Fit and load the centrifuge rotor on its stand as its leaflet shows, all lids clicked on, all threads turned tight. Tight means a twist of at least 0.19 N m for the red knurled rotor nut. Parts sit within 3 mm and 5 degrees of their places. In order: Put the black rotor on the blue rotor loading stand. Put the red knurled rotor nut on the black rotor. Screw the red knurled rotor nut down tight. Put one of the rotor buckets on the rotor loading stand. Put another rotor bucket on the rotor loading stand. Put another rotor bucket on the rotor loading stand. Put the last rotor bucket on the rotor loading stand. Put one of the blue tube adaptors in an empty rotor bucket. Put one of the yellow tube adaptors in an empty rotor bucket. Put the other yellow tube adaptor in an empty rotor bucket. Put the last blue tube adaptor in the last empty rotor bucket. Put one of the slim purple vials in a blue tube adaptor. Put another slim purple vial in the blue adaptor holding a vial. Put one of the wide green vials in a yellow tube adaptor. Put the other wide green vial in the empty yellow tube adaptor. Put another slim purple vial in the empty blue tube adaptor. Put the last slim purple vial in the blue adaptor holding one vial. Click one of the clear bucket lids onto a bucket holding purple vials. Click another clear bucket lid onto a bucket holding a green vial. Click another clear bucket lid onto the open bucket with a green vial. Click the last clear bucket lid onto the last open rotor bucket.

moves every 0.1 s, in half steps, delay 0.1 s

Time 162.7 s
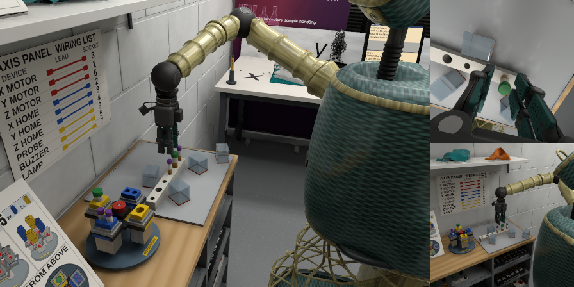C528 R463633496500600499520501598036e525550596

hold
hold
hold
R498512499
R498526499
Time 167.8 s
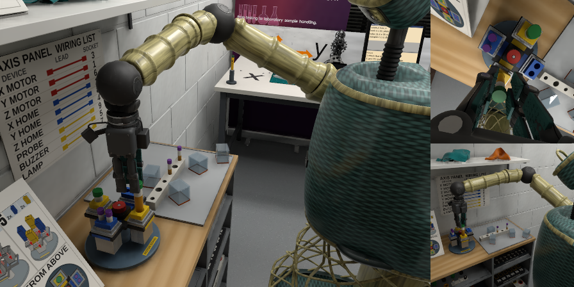C528 R451611411500600500504500600023e498541522

R500532500
R500536500
R502540501e490520498
R500534500
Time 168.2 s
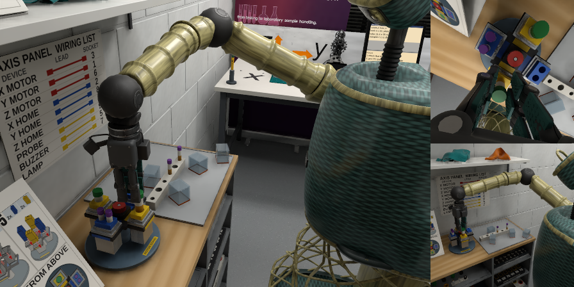C528 R452619411500600500504500600023e496545522

R500520500
R502506501
hold
R500502500
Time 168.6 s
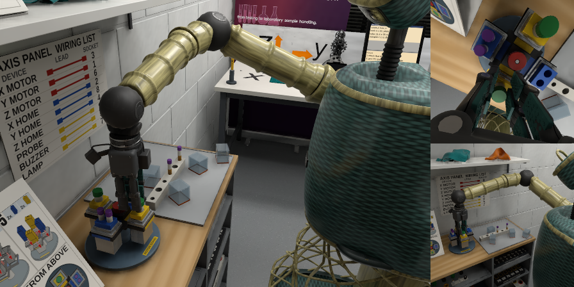C528 R452623411500600499504501600023e496546522

R500502500501500498500
hold
R500502500500500500510
R500502500500500500507
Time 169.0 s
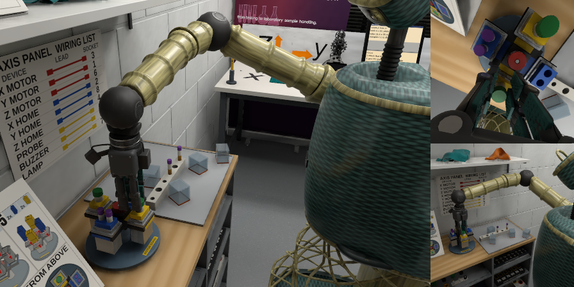C528 R452623411501600499504500600023e496546522

hold
hold
hold
hold
hold
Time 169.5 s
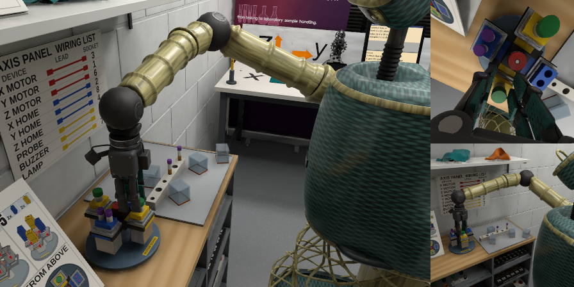C528 R451623411501600499504500600030e495546522

R500484500
R501466503
R504452512e510480514
R504452529500500500497e510480529
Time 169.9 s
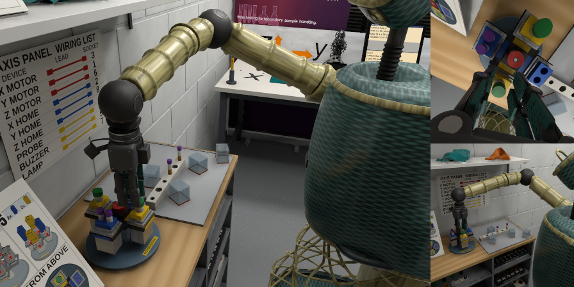C528 R452617412501600499504501600030e497543523

R505478562e511486557
R510508589e512496583
R512526600e514504595
R511528602e516508595
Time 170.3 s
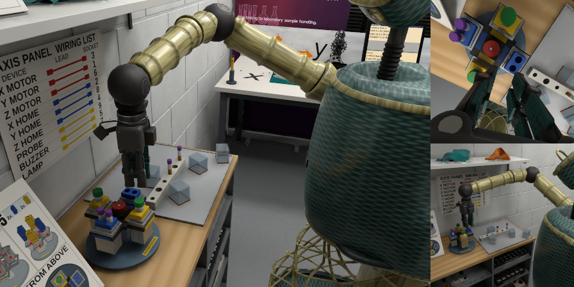C528 R453616426501600499504501600027e499541534

R511530602e519510592
R511530602e524510592
R513530603e527512589
R511528602e530512588
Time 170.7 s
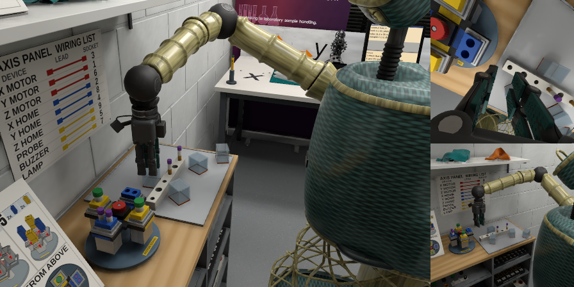C528 R456623452501600499504501600027e505544560

R512528600e532516586
R512530600502500501500e535516583
R513530598e537518580
R511526591e537516573
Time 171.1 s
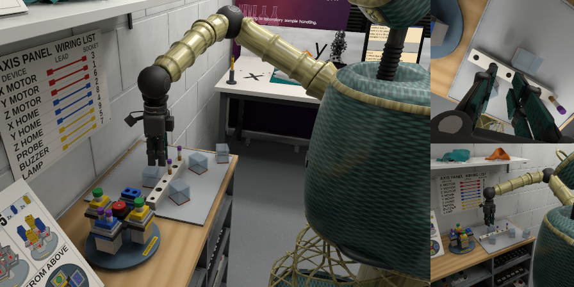C528 R459630474500600499504501600027e513547579

R509520569e531512556
R505514544
R501506520
hold
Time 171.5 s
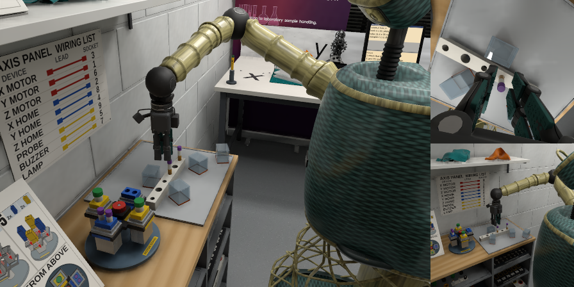C528 R460633484500600499504501600027e517549587

hold
R500514500
R500528500
R500532500e491518501
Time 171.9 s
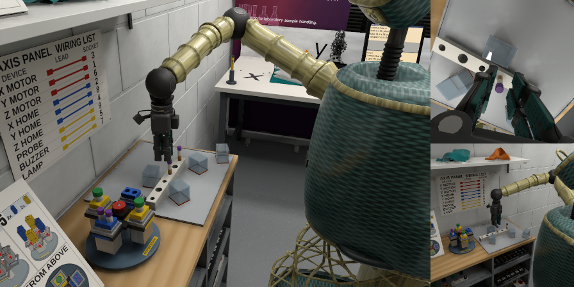C528 R460636485500600500504500600027e517550587

R501524498
R503514499
hold
hold
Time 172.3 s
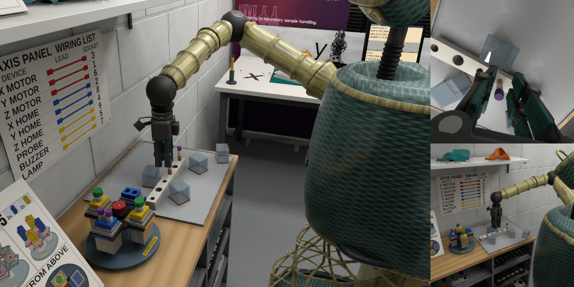C528 R460639485500600500504500600027e516552587

R500500500500500500483
hold
hold
hold
hold
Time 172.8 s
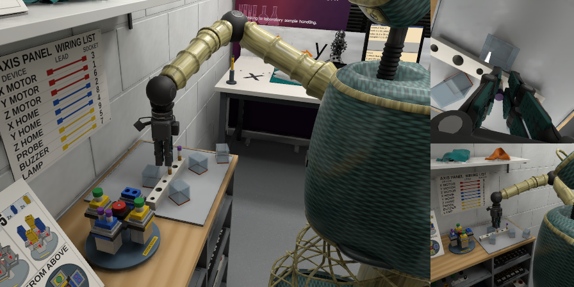C528 R460639485500600500504500600014e516552587

hold
R500484500500500500495
R498468499
R501450498e510482502
R501440496e513478500
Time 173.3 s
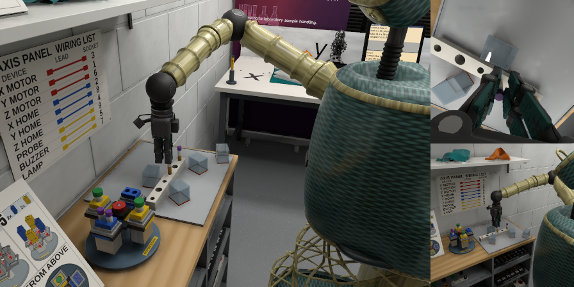C528 R460635485500600500504500600014e518549587

R496436488e508472490
R491438471e498470476
R485450443e479476452
R478464420e465482432
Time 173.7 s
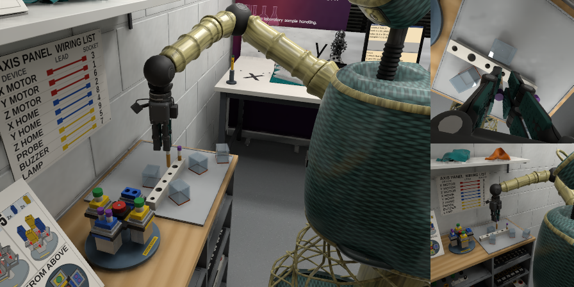C528 R459621480500600500504500600014e517544582

R474470407e461484422
R475472406e462486418
R475472406e465488417
R476472404e468490414
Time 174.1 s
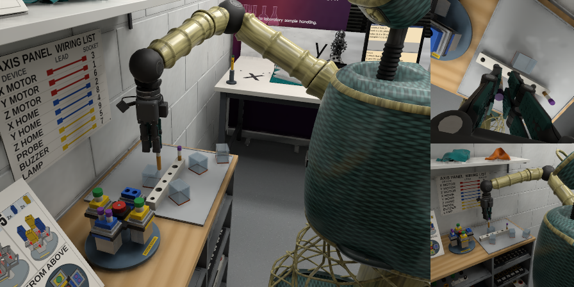C528 R454616463501600500504500600014e510541568

R474474403e470492412
R473474405e473494411
R476472408e477494413
R478476415e482496421
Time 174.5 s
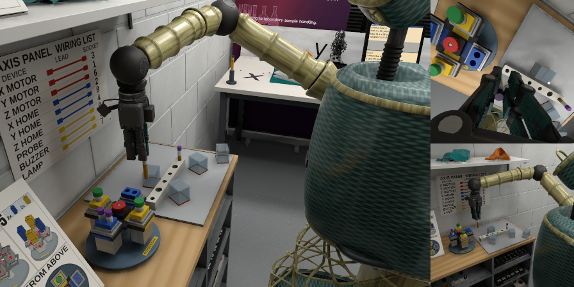C528 R448609440501600500504500600014e502539544

R484488439e487500442
R490498464
R497500486
hold
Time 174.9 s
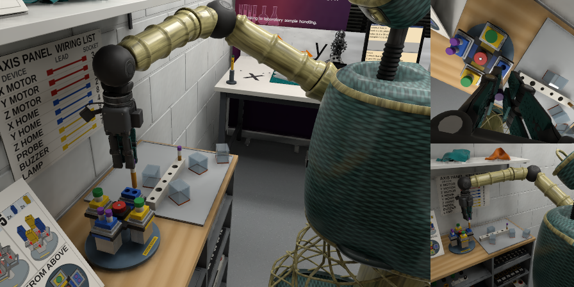C528 R445607428501600500504500600014e500539534

R500500500
hold
hold
hold
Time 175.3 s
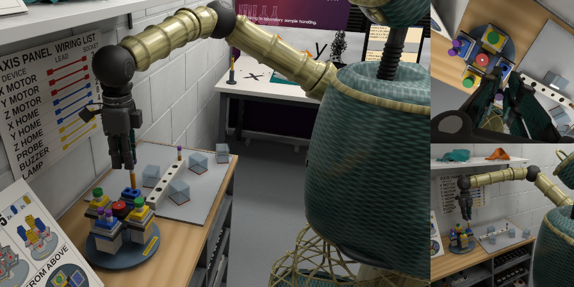C528 R445607428500600500504500600014e500539534

R502506501
R502514501
R500516500
R500516500
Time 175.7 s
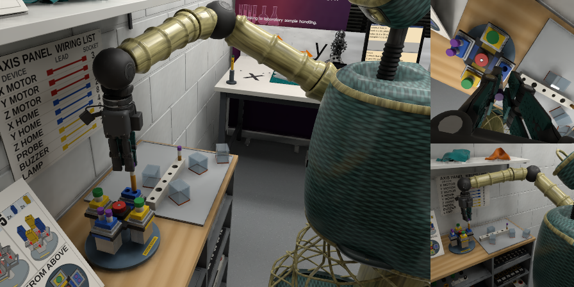C528 R445609428500600500504500600014e500540535

R502520501
R502526501e493514502
R500530500e493516502
R498532499e494514500
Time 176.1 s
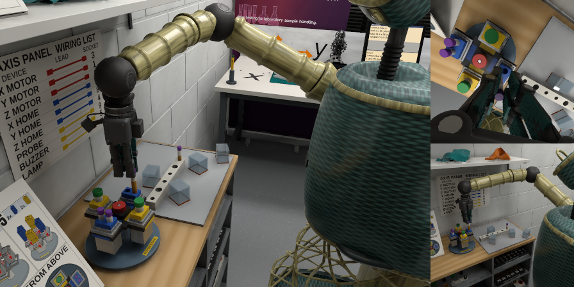C528 R445614428500600500504500600014e499542535

R501536498e492516499
R503540499e491518501
R500532500e494514500
R500520500e497508501
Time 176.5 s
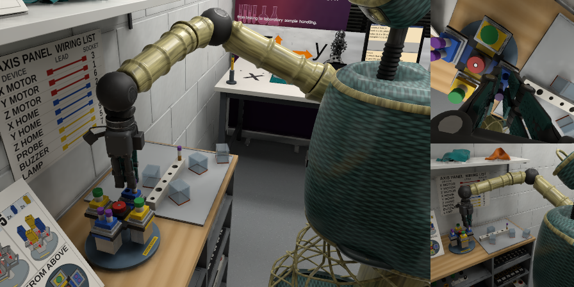C528 R445622428500600500504500600014e497545535

Re499504502
hold
hold
hold
R500500500500500500510
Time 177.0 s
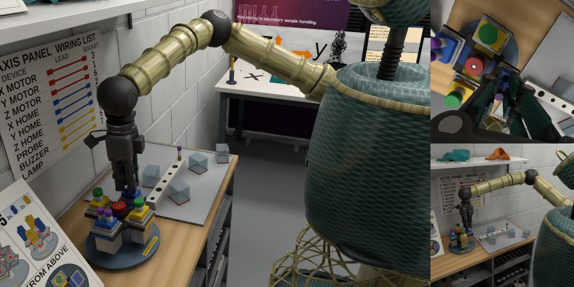C528 R445623428500600500504500600014e497546535

R500500500502500501507
hold
R500500500499500502500
hold
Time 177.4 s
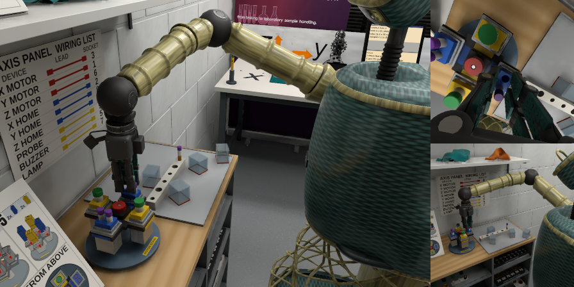C528 R445623428500600501504499600021e497546535

hold
hold
R501484498
R501468498
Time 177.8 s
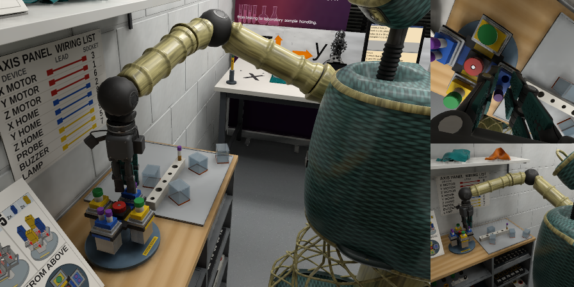C528 R445623428500600500504500600021e497545535

R500452500e506484500
R504452508500500500506e509484510
R514474550e516486549
R526502593e524492590
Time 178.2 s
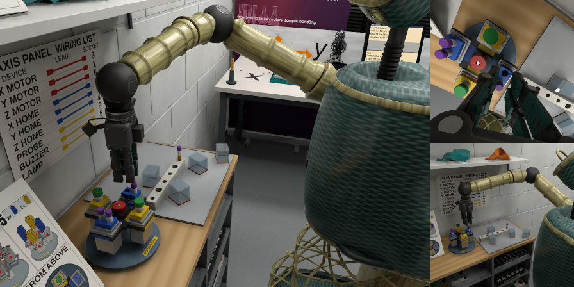C528 R445614430499600500504500600027e500541539

R528518610e528500604
R528524604e528506598
R527528595501500498500e529508589
R527528595e532510586
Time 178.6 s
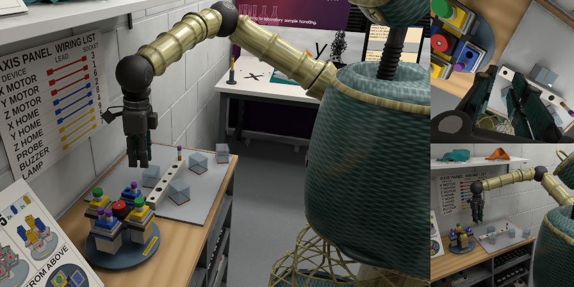C528 R451618452499600500504500600027e506542561

R525526599e535512585
R526526597501500498500e537514584
R525526594e541514581
R525526594e543516580
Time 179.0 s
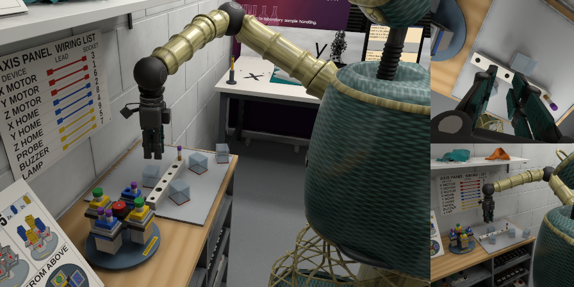C528 R457624473499600499504501600027e515545580

R526524597e548516579
R527526595e551518576
R526524593e552520572
R524522586e549520565
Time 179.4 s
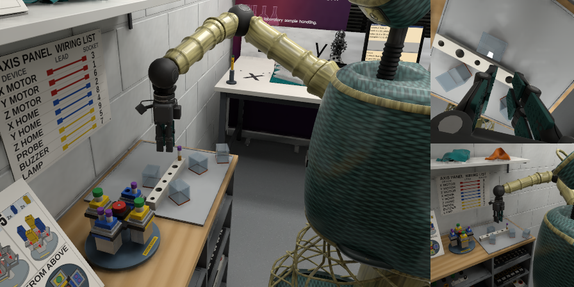C528 R463629494499600499504501600027e526549597

R517518564
R511512540
R505506517
hold
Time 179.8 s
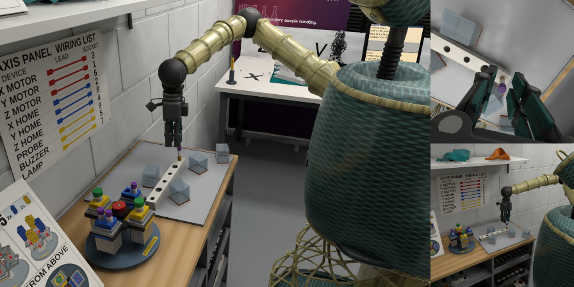C528 R466633507500600499504501600027e532551605

hold
R500512500
R500526500
R500530500e492516499
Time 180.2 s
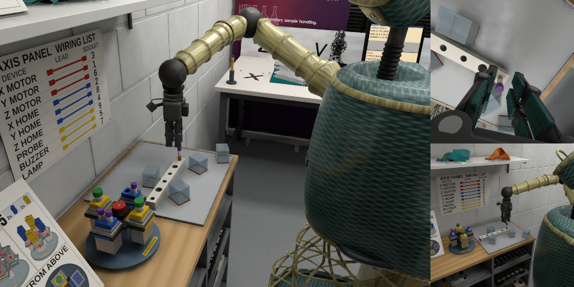C528 R466635507500600500504500600027e532552604

R501526498e493518502
R501516498
hold
hold
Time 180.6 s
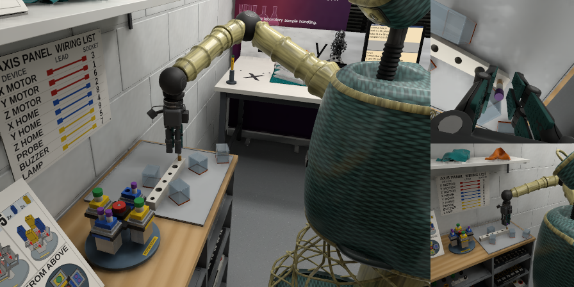C528 R466639507500600500504500600027e531554605

R500498500500500500483
hold
hold
R501500498
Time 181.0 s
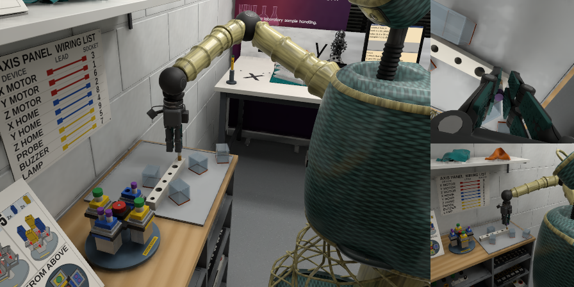C528 R466639507500600500504500600014e531554605

hold
R501500498500500500495
hold
hold
R500482500
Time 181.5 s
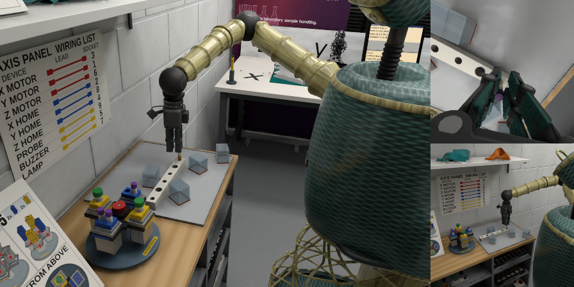C528 R466639507500600500504500600014e531554604

R500464500
R501444498e513478500
R500434496e511476498
R491432478e498470482
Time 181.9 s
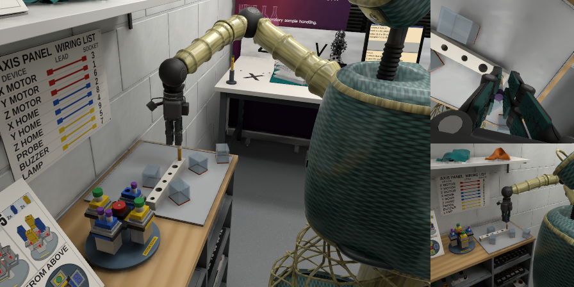C528 R466628507500600500504500600014e533549604

R484442451e478470462
R475458423e456472439
R467472405e444476422
R463478397e440480414
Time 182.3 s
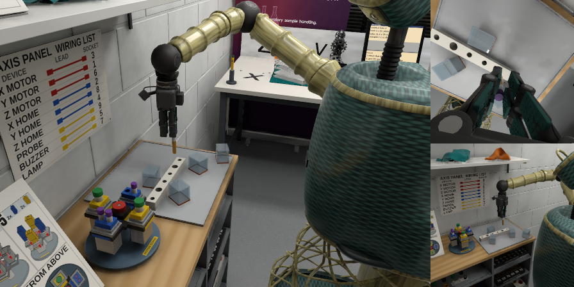C528 R461619492500600500504500600014e525543592

R464478395e443486413
R464478395e446488410
R464478395e452488410
R466478396e455490407
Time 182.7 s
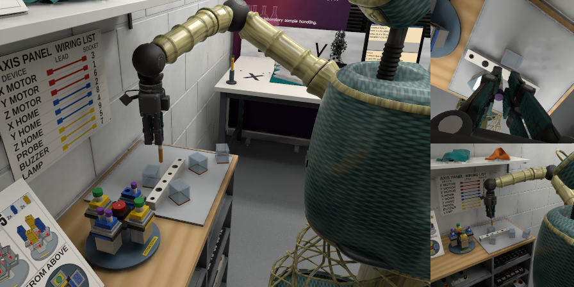C528 R453614469501600500504500600014e513540572

R466478396e458492406
R464478395e461496403
R464478395e466498402
R465480398e470500402
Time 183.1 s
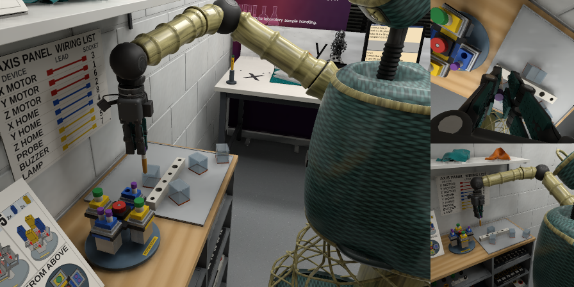C528 R446610449501600500504500600014e506539556

R467480405e475502406
R477490430
R486498457
R494500483
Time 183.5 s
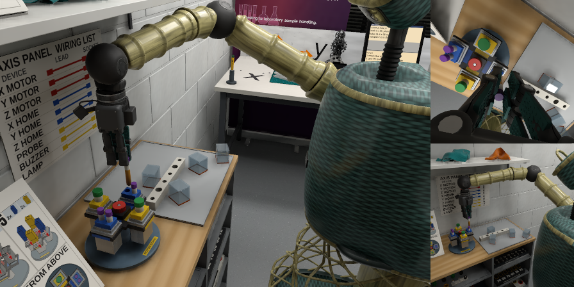C528 R440607431501600500504500600014e500539536

hold
hold
hold
hold
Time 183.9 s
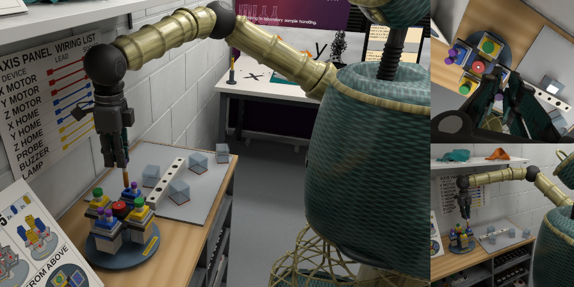C528 R440607430500600500504500600014e500539534

R500506500
R500514500499500497500
R500516500
R498516499
R500520500e494512504
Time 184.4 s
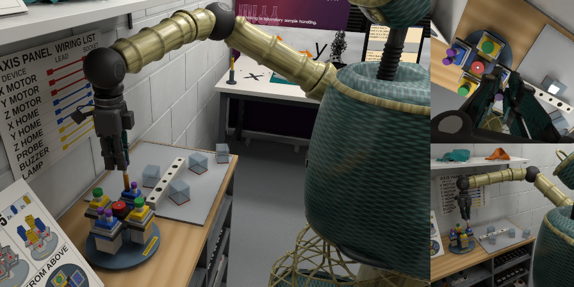C528 R439609430501600499504501600014e499540534

R500526500e492516504
R500530500e494514504
R500530500e495514502
R500536500e493516502
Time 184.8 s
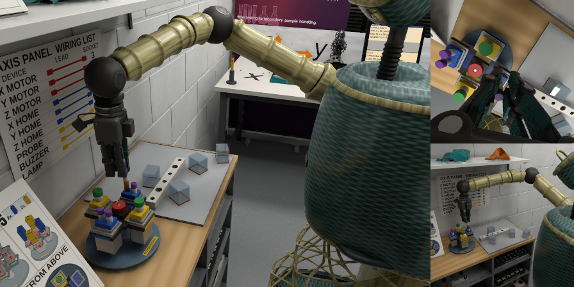C528 R439615430501600499504501600014e498544534

R500542500e493518502
R500534500e495514502
R502518501e497506501
R502506501e499502502
